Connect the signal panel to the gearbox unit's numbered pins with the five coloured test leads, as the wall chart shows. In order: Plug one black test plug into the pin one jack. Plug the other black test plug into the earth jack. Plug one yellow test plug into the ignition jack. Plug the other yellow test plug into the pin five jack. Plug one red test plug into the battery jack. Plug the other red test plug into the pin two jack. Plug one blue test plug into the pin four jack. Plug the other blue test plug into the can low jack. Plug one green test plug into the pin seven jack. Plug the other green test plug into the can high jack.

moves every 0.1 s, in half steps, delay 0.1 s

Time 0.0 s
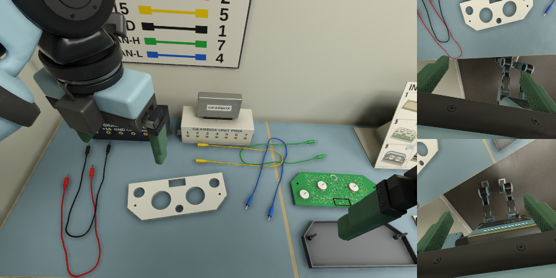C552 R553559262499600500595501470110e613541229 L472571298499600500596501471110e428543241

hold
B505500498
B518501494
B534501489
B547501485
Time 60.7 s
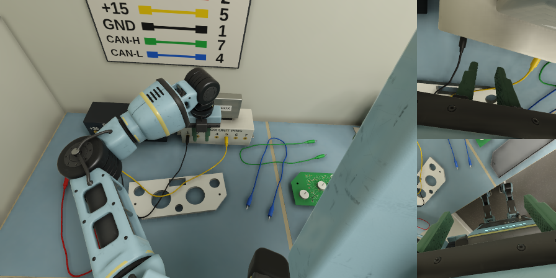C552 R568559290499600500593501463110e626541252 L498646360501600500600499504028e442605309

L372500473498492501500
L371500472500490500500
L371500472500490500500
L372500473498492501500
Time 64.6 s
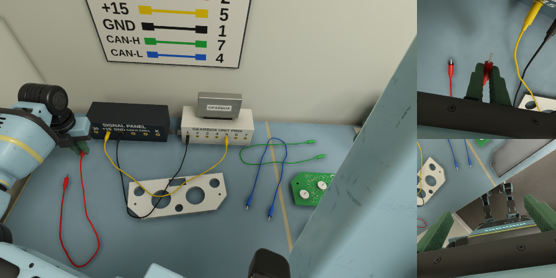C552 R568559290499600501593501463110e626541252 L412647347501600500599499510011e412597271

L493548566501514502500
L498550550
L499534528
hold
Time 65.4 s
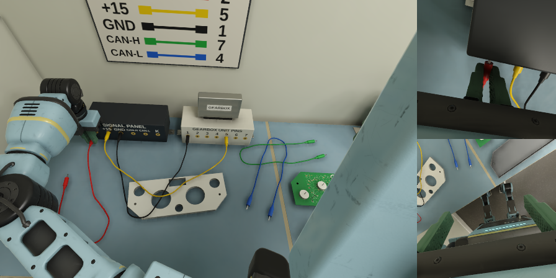C552 R568559290499600500593501463110e626541252 L410656363500600500600500498011e420603286

L501500504
L500500510
L501500514500502500500
L503500513
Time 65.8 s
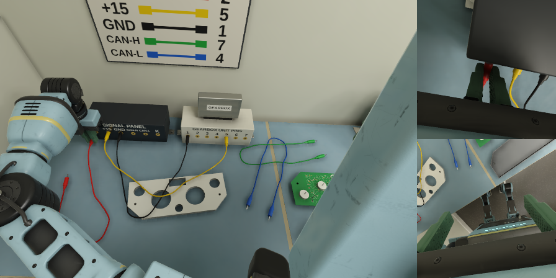C552 R568559290499600500593501463110e626541252 L410657364500600500600500498011e421603287

L501500512
L501500514
L500500520
L501500524
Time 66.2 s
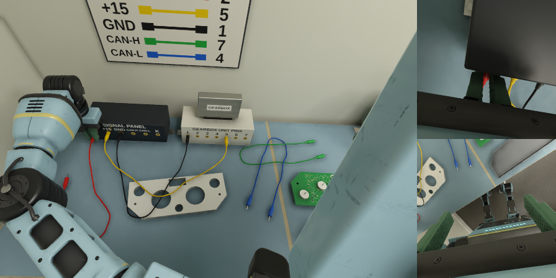C552 R568559290499600500593501463110e626541252 L410657366500600499600500497011e423604290

L501500527
L502500532e521496530
L501502527
hold
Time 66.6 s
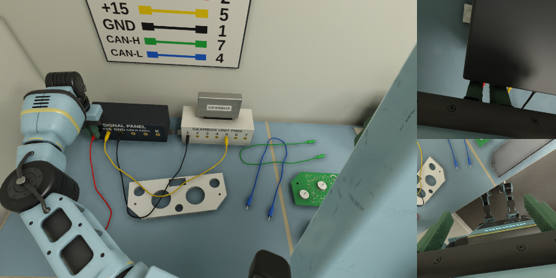C552 R568559289499600501593501463110e626541252 L410656368500600497600499497011e427604295

L499500508
L500500497
L501500494
hold
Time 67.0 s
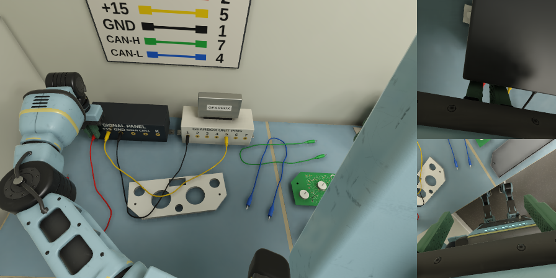C552 R568559290499600500593501463110e626541252 L410657368500600499600500497011e425603293

hold
L502498496500500500517
hold
L500500497
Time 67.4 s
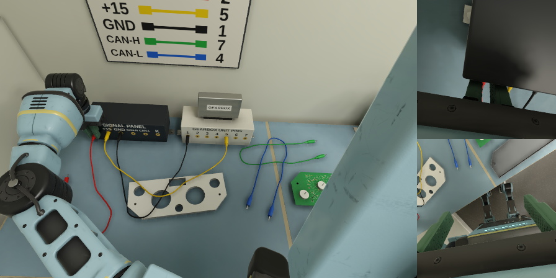C552 R568559290499600500593501463110e626541252 L410657368500600500600500497019e424603292

hold
L498496501
L499472498
L497448492
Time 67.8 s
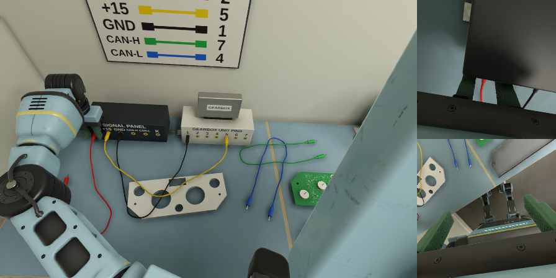C552 R568559290499600500593501463110e626541252 L410656368500600500600500498028e424603292

L489446470500496500500
L481456446500492500500
L469470418499488498500
L462480400499484498500
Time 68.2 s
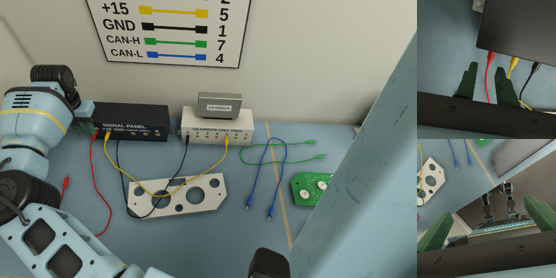C552 R568559290499600500593501463110e626541252 L409647364500600500600500499028e420600286

L458484388500484500500
L460484387500484500500e460482391
L468488403499486498500
L476492430499490498500
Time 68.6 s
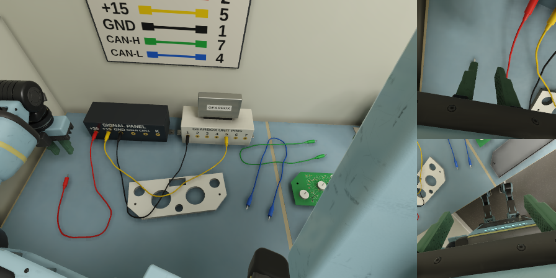C552 R568559290499600500593501463110e626541252 L400642339499600500599501512028e410596263

L486496463
hold
hold
L500500500
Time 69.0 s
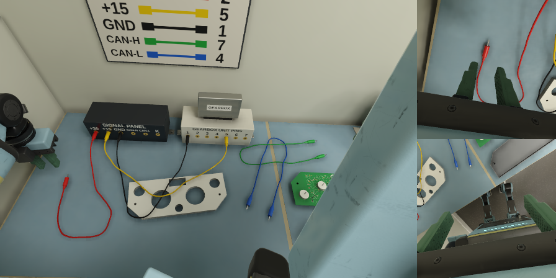C552 R568559290499600500593501463110e626541252 L397641329500600500599500516028e408595254

L499506498
L500538497500502500500
L499574496500504500500
L499600496500506500500
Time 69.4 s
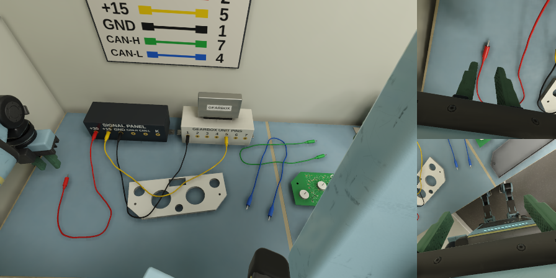C552 R568559290499600500593501463110e626541252 L397644329500600500599500516028e408595253

L499606496500506500500e499514498
L500584497500504500500e500514503
L500550500e501504504
L502522499
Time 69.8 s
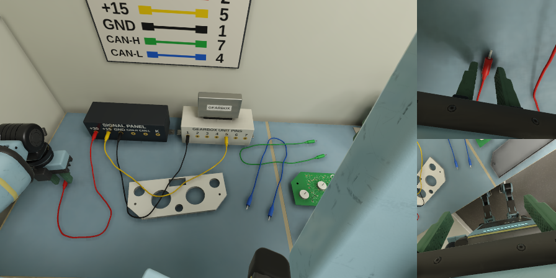C552 R568559290499600501593501464110e626541252 L397664328500600500599500512028e408597253

hold
L500506500
hold
L500506500500500500472
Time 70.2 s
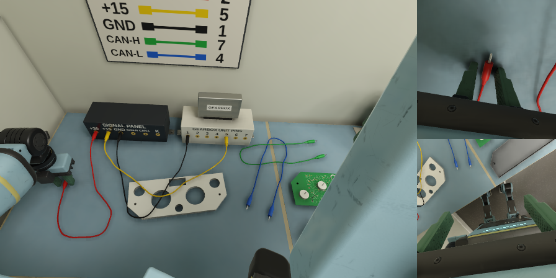C552 R568559290499600500593501463110e626541252 L397666328500600500599500512028e408596254

hold
hold
hold
hold
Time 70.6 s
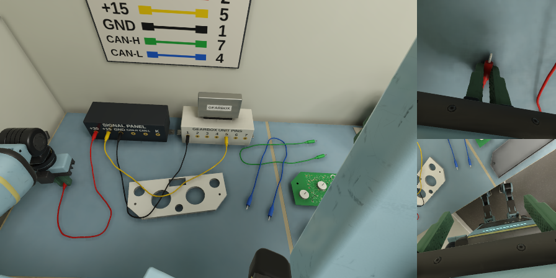C552 R568559290499600500593501463110e626541252 L397666328500600500599500512010e408596254

hold
L500500500
L500472500
L503438500
L515412503
L533408507500502500500
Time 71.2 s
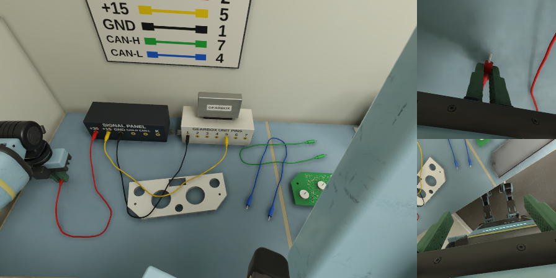C552 R568559290499600500593501463110e626541252 L397658328500600500599500512010e408596253

L564434513500504500500
L593466521499504498500e503506520
L615488527499504498500e506512536
L625496529499504498500
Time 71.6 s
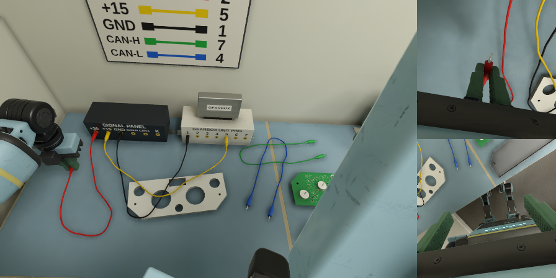C552 R568559290499600500593501463110e626541252 L413646332500600500600500510010e408595254

L627500530500506500500
L627502530
L629502528500504497500
L628500527500506497500
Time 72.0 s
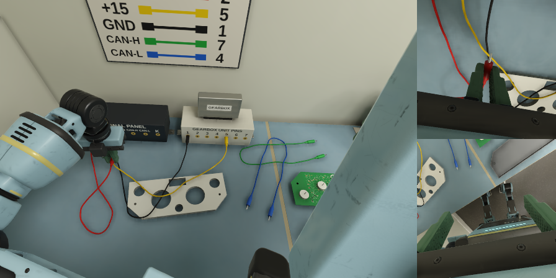C552 R568559290499600500593501463110e626541252 L436646338499600500600501506010e411597266

L628500527500506500500
L627500530500506500500
L627500530
L625500529499504498500e561514587
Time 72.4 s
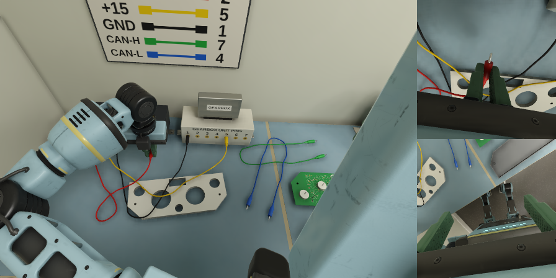C552 R568559290499600500593501463110e626541252 L467646345500600500600500502010e418600283

L619502529499504498500e567510582
L609504529500504500500e568508574
L591520535502504499500e563512560
L569536545502504499500e555512548
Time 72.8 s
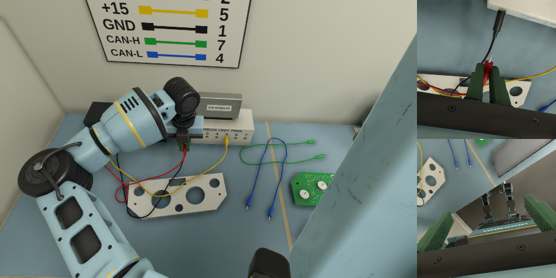C552 R568559290499600501593501463110e626541252 L489646351500600499600500500010e432603301

L537546547e544518534
L513546543e529514521
L500530526e511508507
hold
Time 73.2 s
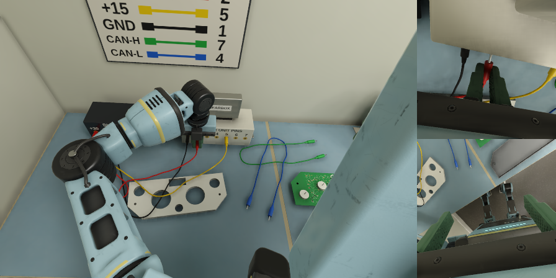C552 R568559290499600500593501463110e626541252 L499656361500600499600500498010e442606309

hold
hold
L501500504
L502500509
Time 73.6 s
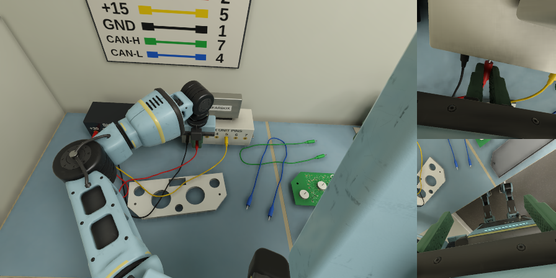C552 R568559290499600500593501463110e626541252 L498656361500600500600500498010e442606309

L501500512
L500500513
L500500513
L500500513
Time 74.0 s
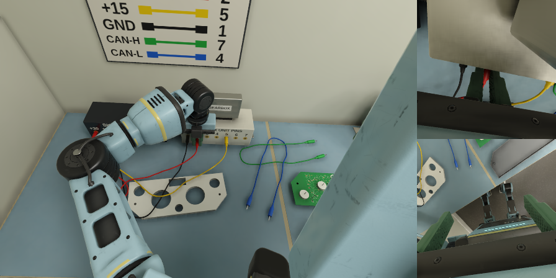C552 R568559290499600500593501463110e626541252 L499657364500600500600500498010e443606310

L501498517
L500498523
L501498527
L501498530
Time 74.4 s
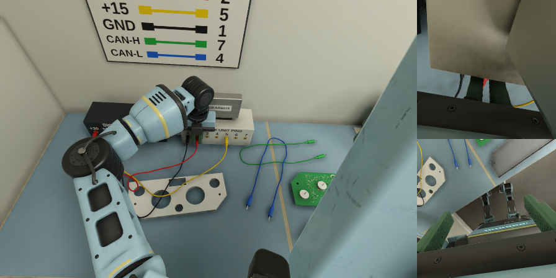C552 R568559289499600501593501463110e626541252 L499657366500600498600500497010e445607311

L501498527
L500498520
L499498508
L500498497
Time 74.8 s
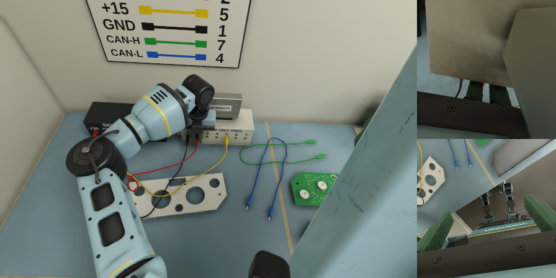C552 R568559289499600501593501463110e626541252 L499657367500600497600500497010e447607312

L501498494
L501498494
hold
hold
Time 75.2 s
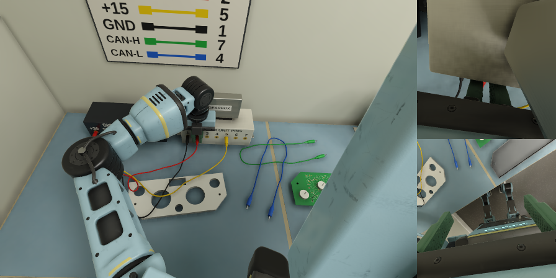C552 R568559290499600500593501463110e626541252 L499657367500600500600500498010e445607311

L501498494500500500518
hold
hold
hold
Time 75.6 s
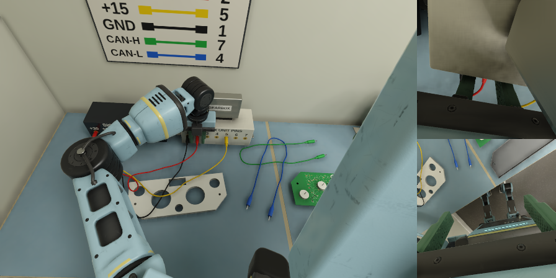C552 R568559290499600500593501463110e626541252 L499656366500600500600500498028e445607311

L500496500
L502472499498502501500
L503446495500508500500
L512448486500530500500
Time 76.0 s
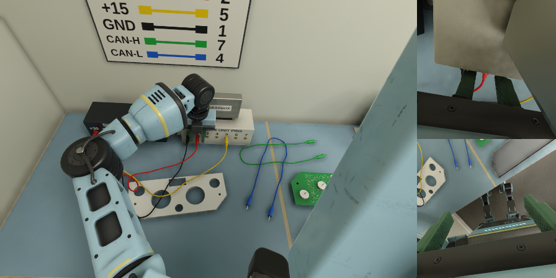C552 R568559290499600500593501463110e626541252 L499652366500600500600500497028e445606311

L519466472500554500500
L532484460500580500500e501490502
L537494450500596500500e500496500
L540500448500602500500e500498500
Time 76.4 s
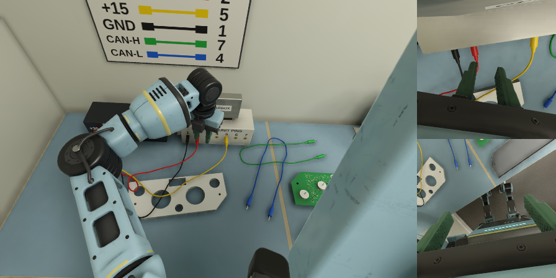C552 R568559290499600500593501463110e626541252 L504646359500600500588500453028e445603311

L541502445500606500500
L541500445500606500500
L541500445501606502500
L542500447501606502500
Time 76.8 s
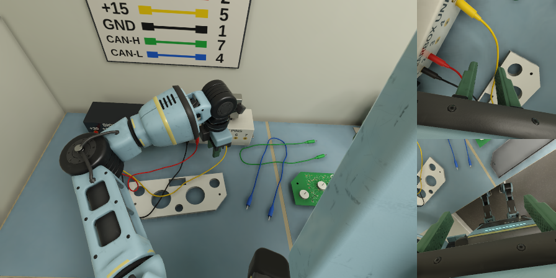C552 R568559290499600500593501463110e626541252 L513646348500600500529500404028e445604312

L542500447500608500500e515498509
L541500445500608500500e515496509
L539500446500606500500e519498511
L541500445500606500500e525502513
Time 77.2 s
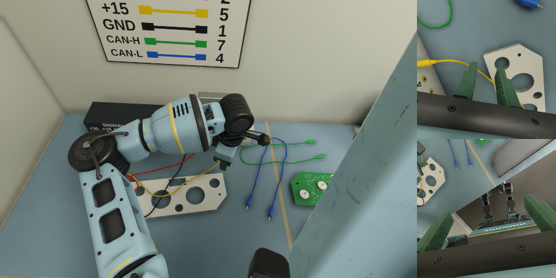C552 R568559290499600500593501463110e626541252 L522646336500600501452500412028e448604314

L542500447500606500500e530502515
L542500447500606500500e532502515
L541500445500606500500e535502516
L541500445500608500500e538502516
